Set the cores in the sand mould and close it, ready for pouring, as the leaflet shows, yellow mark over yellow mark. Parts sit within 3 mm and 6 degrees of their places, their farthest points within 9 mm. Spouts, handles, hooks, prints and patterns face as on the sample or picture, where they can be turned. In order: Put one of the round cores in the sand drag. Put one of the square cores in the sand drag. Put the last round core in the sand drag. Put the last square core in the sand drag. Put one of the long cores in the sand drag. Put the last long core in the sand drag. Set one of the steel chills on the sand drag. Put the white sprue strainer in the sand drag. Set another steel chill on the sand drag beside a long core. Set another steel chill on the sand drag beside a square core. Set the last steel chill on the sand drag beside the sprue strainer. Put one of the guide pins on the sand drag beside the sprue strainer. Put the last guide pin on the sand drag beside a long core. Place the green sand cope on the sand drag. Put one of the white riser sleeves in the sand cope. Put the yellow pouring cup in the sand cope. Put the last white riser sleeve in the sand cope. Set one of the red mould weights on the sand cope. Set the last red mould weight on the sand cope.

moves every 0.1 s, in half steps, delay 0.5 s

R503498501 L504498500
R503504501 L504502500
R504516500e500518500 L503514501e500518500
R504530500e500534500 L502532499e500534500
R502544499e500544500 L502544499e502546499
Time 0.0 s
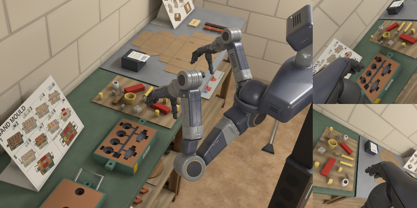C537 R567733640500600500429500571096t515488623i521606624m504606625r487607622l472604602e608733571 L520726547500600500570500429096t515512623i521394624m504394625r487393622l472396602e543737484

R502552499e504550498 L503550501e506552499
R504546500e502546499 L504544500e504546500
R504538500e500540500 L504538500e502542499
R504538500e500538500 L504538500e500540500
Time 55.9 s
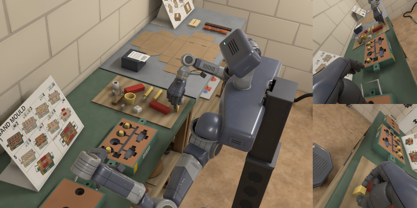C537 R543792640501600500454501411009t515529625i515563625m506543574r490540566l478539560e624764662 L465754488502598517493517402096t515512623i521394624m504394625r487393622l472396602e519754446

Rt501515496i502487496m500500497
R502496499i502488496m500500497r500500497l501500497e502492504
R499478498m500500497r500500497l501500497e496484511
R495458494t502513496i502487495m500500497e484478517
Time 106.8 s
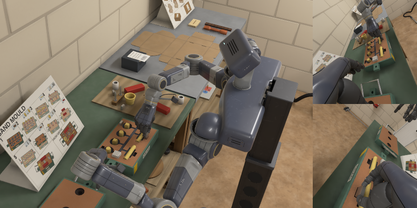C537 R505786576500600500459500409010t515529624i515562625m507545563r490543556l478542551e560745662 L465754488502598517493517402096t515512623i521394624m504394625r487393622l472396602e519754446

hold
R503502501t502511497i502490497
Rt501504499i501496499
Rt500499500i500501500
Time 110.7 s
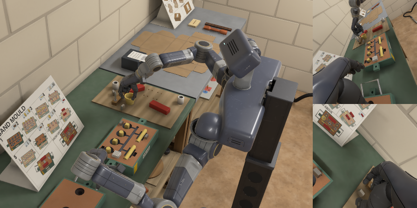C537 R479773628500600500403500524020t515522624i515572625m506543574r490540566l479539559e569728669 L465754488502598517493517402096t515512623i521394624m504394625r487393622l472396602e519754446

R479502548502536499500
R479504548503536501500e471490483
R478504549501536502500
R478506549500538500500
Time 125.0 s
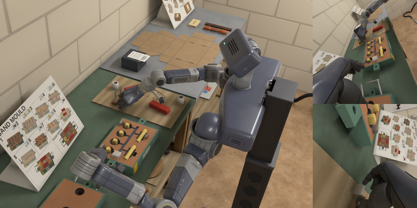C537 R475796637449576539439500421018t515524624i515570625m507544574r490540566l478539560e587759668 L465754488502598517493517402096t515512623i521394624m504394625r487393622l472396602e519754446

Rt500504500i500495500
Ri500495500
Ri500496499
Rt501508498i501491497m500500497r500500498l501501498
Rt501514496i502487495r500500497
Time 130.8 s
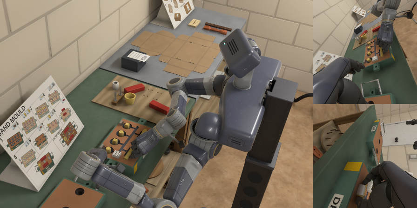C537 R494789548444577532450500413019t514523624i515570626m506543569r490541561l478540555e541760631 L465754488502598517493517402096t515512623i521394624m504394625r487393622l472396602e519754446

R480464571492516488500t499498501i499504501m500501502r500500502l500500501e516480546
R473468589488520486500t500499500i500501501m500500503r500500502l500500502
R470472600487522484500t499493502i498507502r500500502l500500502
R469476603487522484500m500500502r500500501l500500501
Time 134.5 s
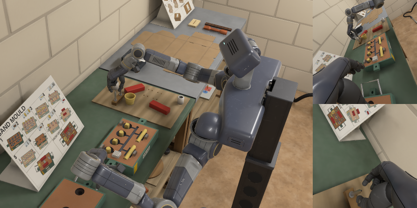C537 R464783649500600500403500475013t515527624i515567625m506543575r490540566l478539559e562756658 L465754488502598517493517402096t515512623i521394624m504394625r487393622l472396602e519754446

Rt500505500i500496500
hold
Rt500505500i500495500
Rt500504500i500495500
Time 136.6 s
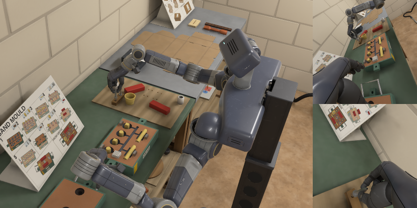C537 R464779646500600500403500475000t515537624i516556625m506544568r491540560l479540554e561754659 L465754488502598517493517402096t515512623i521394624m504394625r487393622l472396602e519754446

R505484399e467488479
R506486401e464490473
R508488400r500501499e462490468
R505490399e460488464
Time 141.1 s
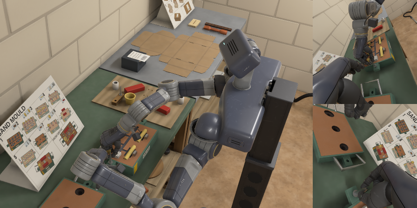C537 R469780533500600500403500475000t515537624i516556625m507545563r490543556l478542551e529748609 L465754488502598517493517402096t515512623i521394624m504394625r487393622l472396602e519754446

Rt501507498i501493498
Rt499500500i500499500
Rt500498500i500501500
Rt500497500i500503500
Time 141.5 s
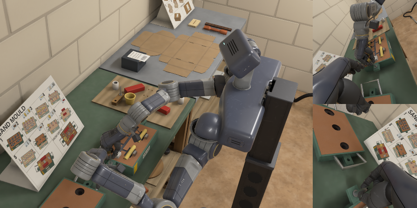C537 R469782533500600500403500475000t515537624i516556625m507545563r490543556l478542551e529749609 L465754488502598517493517402096t515512623i521394624m504394625r487393622l472396602e519754446

Rt501497500i500504500
Rt500496500i499505500m500500502r500499502l500499501
Rt500496500i499504500m500500504r500497503l501497503
Ri499503500m500499504r500498506l500499504
Rm500499507r500499504l500499503
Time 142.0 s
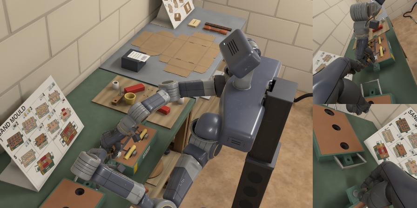C537 R469782533500600500403500475001t515535624i516558625m507545563r490543556l478542551e529749609 L465754488502598517493517402096t515512623i521394624m504394625r487393622l472396602e519754446

Rm500500504r500500503l500501504
R503486501t500497500i500503500m500501504r500500502l501499504
R503462501m500500502r500500502l501499504e492472497
R503448510m500500502r500500502e492468502
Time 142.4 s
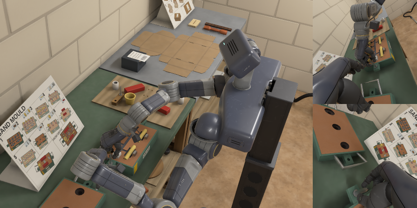C537 R469782533500600500403500475008t515530624i515563625m507545566r490540558l478540553e529749609 L465754488502598517493517402096t515512623i521394624m504394625r487393622l472396602e519754446

R504452525m499500502r500500502
R504464552r500500502
R501472582
R504480601m500499501
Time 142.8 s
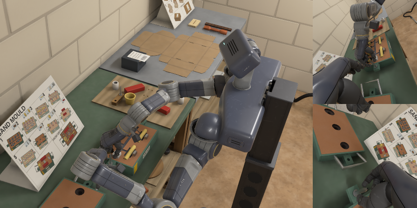C537 R469780533500600500403500475012t515528624i515566625m507544571r490540563l478539558e529747609 L465754488502598517493517402096t515512623i521394624m504394625r487393622l472396602e519754446

R505486609e526506579
R505490612e531504579
R504492610
R503494608
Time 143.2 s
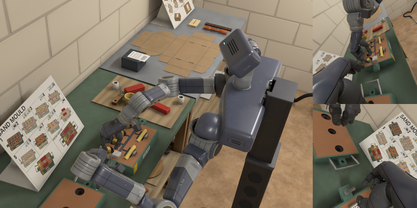C537 R469771541500600500403500475013t515527624i515567625m506544573r490540565l479539560e530745617 L465754488502598517493517402096t515512623i521394624m504394625r487393622l472396602e519754446

R504494610502500499500
R504496610
R505496609e545506554
R504496610e545502549
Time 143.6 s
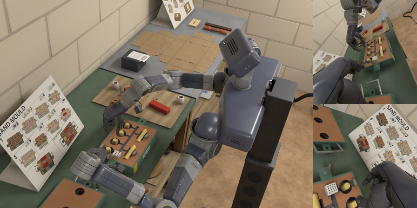C537 R469768565500600499403499475013t515527624i515567625m506543574r490540566l479539560e537747635 L465754488502598517493517402096t515512623i521394624m504394625r487393622l472396602e519754446

R502498611e544504543
R504500610
R504502610
R504502610
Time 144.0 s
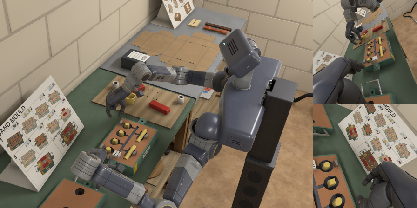C537 R469767589500600500403500475013t515527624i515567625m506543574r490540566l479539560e547750648 L465754488502598517493517402096t515512623i521394624m504394625r487393622l472396602e519754446

R504504610
R504504610e529496521
R503506608e523490520
R505508607e519492515
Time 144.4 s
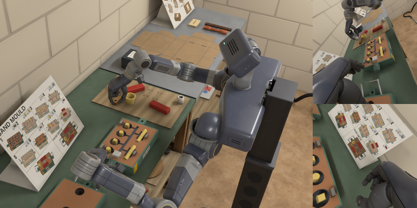C537 R469767614500600500403500475013t515527624i515567625m506543574r490540566l479539560e556751656 L465754488502598517493517402096t515512623i521394624m504394625r487393622l472396602e519754446

R505514605e513492512
R503518586
R503522555
R503520528
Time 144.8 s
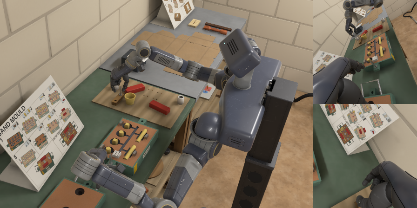C537 R470768639500600500403500475013t515527624i515567625m506543574r490540566l479539560e563751661 L465754488502598517493517402096t515512623i521394624m504394625r487393622l472396602e519754446

hold
hold
hold
hold
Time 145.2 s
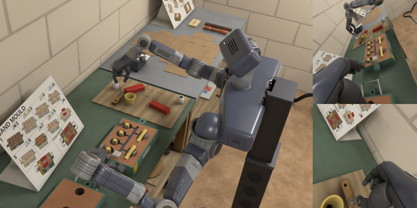C537 R470772659500600500403500475013t515527624i515567625m506543574r490540566l479539560e566751663 L465754488502598517493517402096t515512623i521394624m504394625r487393622l472396602e519754446

hold
R502500499500498500500
hold
R502498499500500500500
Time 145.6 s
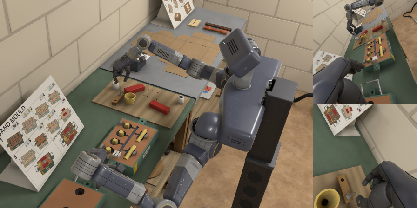C537 R470774661500600500403500475013t515527624i515567625m506543574r490540566l479539560e566751663 L465754488502598517493517402096t515512623i521394624m504394625r487393622l472396602e519754446

hold
hold
R502518504
R501538506
R503546505
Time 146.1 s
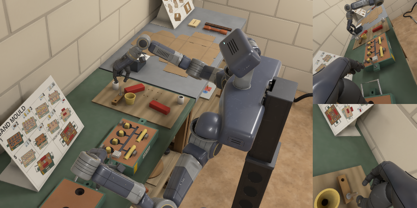C537 R470774661500600500403500475013t515527624i515567625m506543574r490540566l479539560e566751663 L465754488502598517493517402096t515512623i521394624m504394625r487393622l472396602e519754446

R503544501
R503536501
R503526501
R503512501
hold
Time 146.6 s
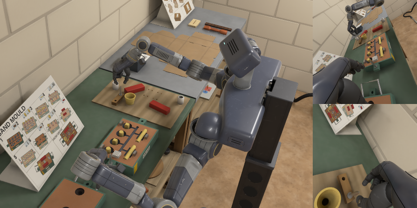C537 R469779662500600500403500474013t515527624i515567625m506543574r490540566l479539560e566755662 L465754488502598517493517402096t515512623i521394624m504394625r487393622l472396602e519754446

R502500499
Rt500504500i500495500
hold
Rt500504500i500495500
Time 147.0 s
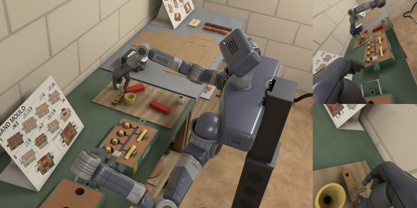C537 R470787662500600500403500474013t515527624i515567625m506543574r490540566l479539560e567758661 L465754488502598517493517402096t515512623i521394624m504394625r487393622l472396602e519754446

Rt500503500i500494500
Rt500503500i501494500
Rt500503500i501494500
R503498501t500504500i501494500
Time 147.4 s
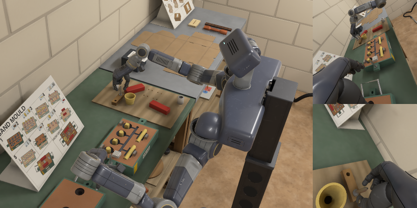C537 R469787662500600500403500475010t515529624i515565626m506543574r490540566l479539560e567758660 L465754488502598517493517402096t515512623i521394624m504394625r487393622l472396602e519754446

Ri501494499
Rt500502500i500496499
Rt501507498i501492497m500500498r500501499l500501499
Rt501513496i502487495m500500497r500500497l501500497
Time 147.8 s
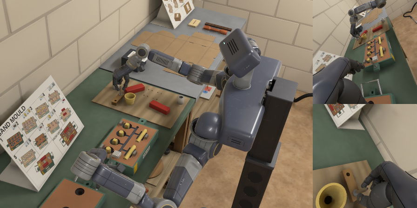C537 R469787662500600500403500475002t515533624i516558626m506543574r490540566l479539560e567758660 L465754488502598517493517402096t515512623i521394624m504394625r487393622l472396602e519754446

Rt502515495i503486494m500500497l501500497
R503486501t502516495i503485495m500500497r500500497l501500497
R504462500t501515495m500500497r500500497l501500497
R509440487i501485494m500500497r500500497e497470513
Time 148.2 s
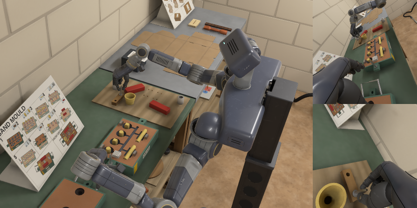C537 R469787662500600500403500475001t515533625i516555626m506543574r490540566l479539560e567758660 L465754488502598517493517402096t515512623i521394624m504394625r487393622l472396602e519754446

R521428465m500500497r500500497l500500498
R536434442
R544452422t503514495m500500497r500501498l500501498
R549470410
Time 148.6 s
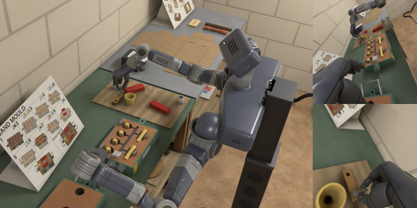C537 R469785662500600500403500475000t515535624i518555626m506543570r490540562l479539556e567756661 L465754488502598517493517402096t515512623i521394624m504394625r487393622l472396602e519754446

R551482405m500500497r500501498l500501498e513514500
R553490404e511512499
R553496404e504514496
R553502404m500501499r499501499l500501499e498516492
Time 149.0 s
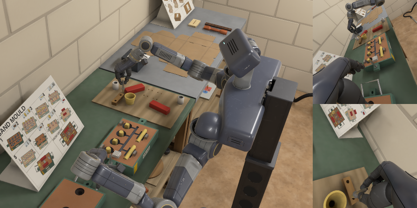C537 R475771652500600501403500475000t514535624i516554626m506543567r490540559l479539554e569754664 L465754488502598517493517402096t515512623i521394624m504394625r487393622l472396602e519754446

R551508405e495518489
R548514413e494518487
R541518426r500502500e491516487
R530524445
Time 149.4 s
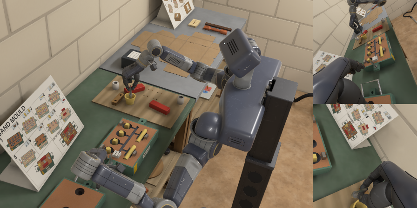C537 R486767631500600501403500475000t515535624i516554626m506543564r490541557l478541551e572757663 L465754488502598517493517402096t515512623i521394624m504394625r487393622l472396602e519754446

R520530468
R511524486
R505510497
hold
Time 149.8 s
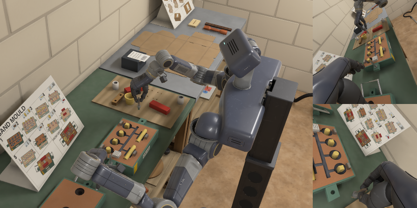C537 R496770611500600501403500475000t515535624i516554626m506544563r490542556l478541551e571761661 L465754488502598517493517402096t515512623i521394624m504394625r487393622l472396602e519754446

hold
hold
hold
hold
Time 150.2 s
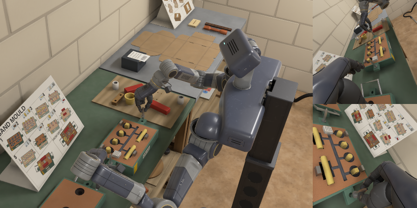C537 R500775604500600500403500475000t515535624i516554626m506544563r490543556l478541551e572765659 L465754488502598517493517402096t515512623i521394624m504394625r487393622l472396602e519754446

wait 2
R502500504498500501500
R501504502496500504500
R501506502495500507500
R503508501
R503510501
R502510499
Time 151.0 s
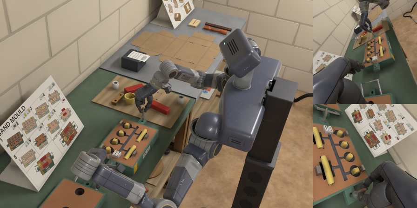C537 R499775605500600500403500474000t515535624i516554626m506544563r490543556l478541551e572765659 L465754488502598517493517402096t515512623i521394624m504394625r487393622l472396602e519754446

R503510501
R503510501
R503510501
R503510501
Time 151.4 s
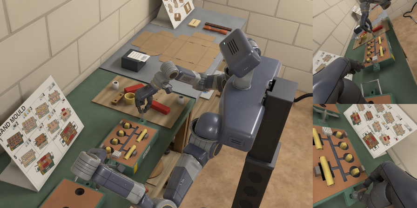C537 R499777605497600498403497474000t515535624i516554626m506544563r490543556l478541551e575768658 L465754488502598517493517402096t515512623i521394624m504394625r487393622l472396602e519754446

R503508501
R503508501
R503506501
R503502501
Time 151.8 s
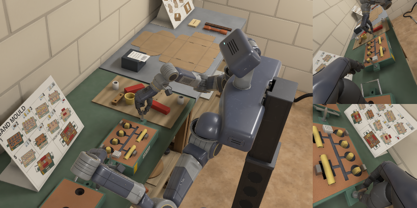C537 R499780605497600498403497474000t515535624i516554626m506544563r490543556l478541551e576770658 L465754488502598517493517402096t515512623i521394624m504394625r487393622l472396602e519754446

hold
hold
Rt501507498i501493498
Rt500501500i500500501
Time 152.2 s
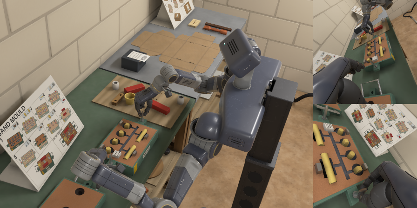C537 R499782605497600498403497475000t515535624i516554626m506544563r490543556l478541551e577771657 L465754488502598517493517402096t515512623i521394624m504394625r487393622l472396602e519754446

Rt500499500i500501500
R503502501t500497500i500502499
Rt500496500i499503499
Rt501493500i499510499m500500502r500499502l500499501
Rt500496500i499508500m500497504r500498506l501498505
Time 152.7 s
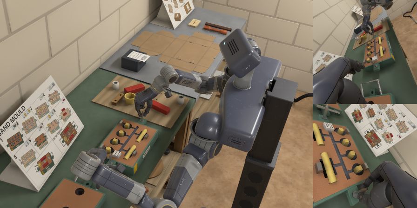C537 R499782605497600498403497474000t515535624i516555626m506544563r490543556l478541551e577771657 L465754488502598517493517402096t515512623i521394624m504394625r487393622l472396602e519754446

R503498501t500499500m500499507r500499504l500499504
Rt500502500m500500504r500497504l500499503
Rm500500503r500498504l500499504
R503488501t500501500m500500502r500499504l501499504 L496500506500504500500e494492501
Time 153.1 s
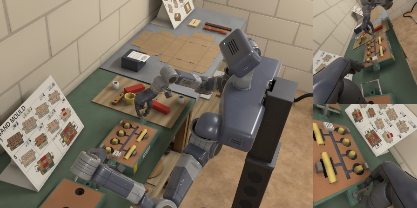C537 R499782605497600498403497474007t515530624i516559625m506544563r490543557l478541551e577771657 L465754488502598517493517402096t515512623i521394624m504394625r487393622l472396602e519754446

R503466501m500500502r500500502 L484504517500510500500e485478501
R503444501m500500502r500501502 L470508529500518500500e471464505
R501430502m500500502l500500501 L457510539500526500500e458450514
R501432502m500500502 L451512545501528502500e447444524
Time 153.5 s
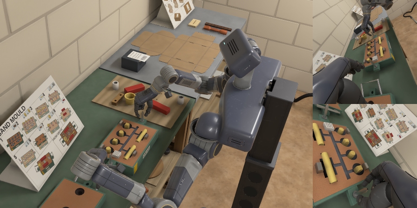C537 R499782605497600498403497474010t515529624i515565625m506543569r490540563l478539556e577771657 L465754488502598517493517402096t515512623i521394624m504394625r487393622l472396602e519754446

R503446501 L451514545499528503500e445442532
R504466500m500501502 L458512537499524503500e449452537
R504484500500500500500 L471506526501516502500e460474536
L486502516500510500500e475488526
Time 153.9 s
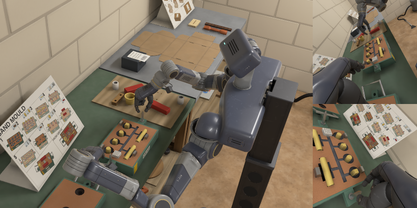C537 R499771605497600498403496475009t515529624i515565625m506542572r490540566l479539559e572764659 L458756494504598517480518404096t515512623i521394624m504394625r487393622l472396602e513746448

R503500501
hold
hold
L503498501
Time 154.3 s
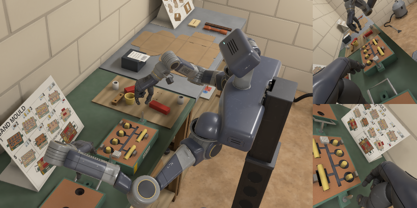C537 R499763605497600498403497474009t515529624i515565625m507543574r490541566l478539560e568758660 L449759502507598516463518409096t515512623i521394624m504394625r487393622l472396602e502737455

Rt500499500i500502500m500500501
Rt500490502i500512502m499501512
Rt500476502i502525502m498513534
Rt500465499i505531499m498542546
